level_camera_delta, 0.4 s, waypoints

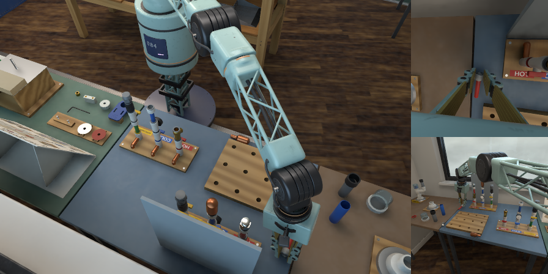R 218 937 274, 9 98 -16, -86 16 49, 25. Base. Camera 977, -2 80 60, 100 2 0

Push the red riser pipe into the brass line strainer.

R483450520492508513475 B500500500
